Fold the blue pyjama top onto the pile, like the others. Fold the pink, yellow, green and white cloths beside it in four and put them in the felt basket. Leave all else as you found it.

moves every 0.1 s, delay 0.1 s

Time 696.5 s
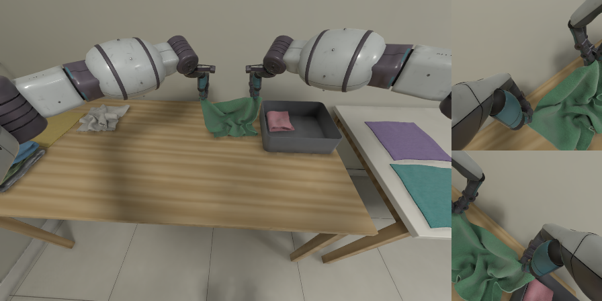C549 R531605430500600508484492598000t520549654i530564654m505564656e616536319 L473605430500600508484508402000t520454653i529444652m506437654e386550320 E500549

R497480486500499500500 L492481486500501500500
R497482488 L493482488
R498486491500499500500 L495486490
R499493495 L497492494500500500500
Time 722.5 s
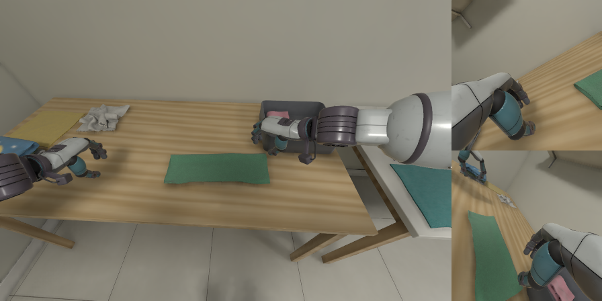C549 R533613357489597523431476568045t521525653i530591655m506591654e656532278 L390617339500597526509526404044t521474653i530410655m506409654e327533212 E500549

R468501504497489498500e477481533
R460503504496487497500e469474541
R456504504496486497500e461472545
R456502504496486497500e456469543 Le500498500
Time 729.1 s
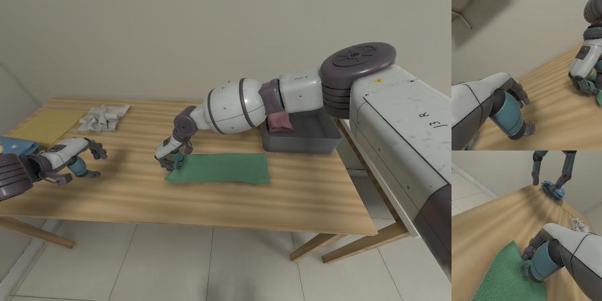C549 R444649358508600501400508496003t522544652i530569655m506565655e564543337 L390617339500597526509526404044t521474653i530410655m506409654e327533212 E500549

hold
R501499500500500501500
R502496500500500502500t502526490
R503493500500500504500
R503491500500500505500e513501498
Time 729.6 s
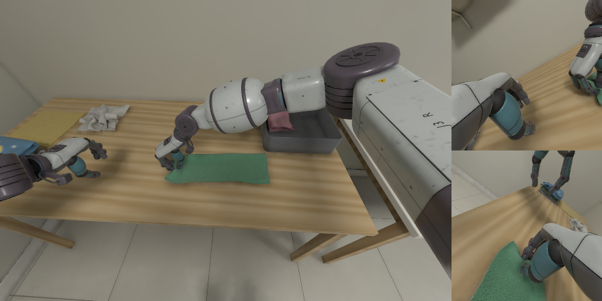C549 R445648358506600501400506496003t522544652i531569654m507565655e566543337 L390617339500597526509526404044t521474653i530410655m506409654e327533211 E500549

R504491501500500505500e514502498
R504492500499500505500e516504497
R504494499499500505500t503526490e516507497
R506492501500500505500e518505496
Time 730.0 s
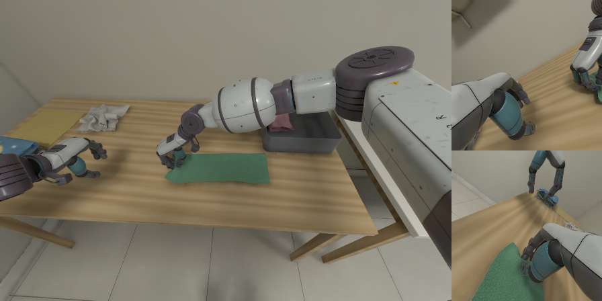C549 R446644358499600500400499496002t522544652i531568654m507564655e572544336 L390617339500597526509526404044t521474653i530410655m506409654e327533212 E500549

R507492500500500505500e518506496
R509491501500500505500e518504496
R510491500499500504500
R512490501499500504500
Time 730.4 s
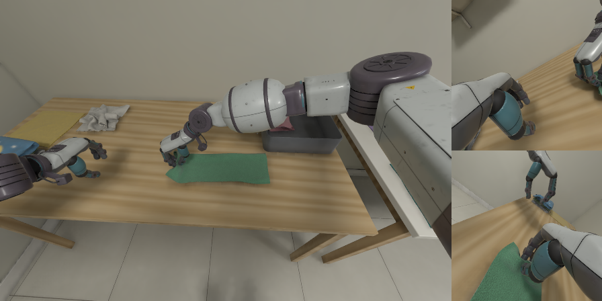C549 R449641358492600500400492496001t522545652i532568654m507565655e579546335 L390617339500597526509526404044t521474653i530410655m506409654e327533211 E500549

R513489500500500504500
R514490500500500504500
R512491500500500504500
R509494500
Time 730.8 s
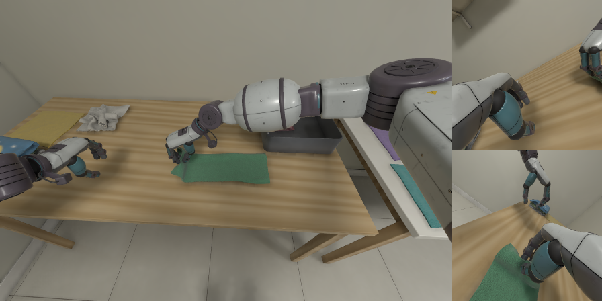C549 R454636358486599500401486496001t522545652i532568654m507565655e588547332 L390617339500597526509526404044t521474653i530410655m506409654e327533211 E500549

R505498501499500501500
hold
hold
R500499500
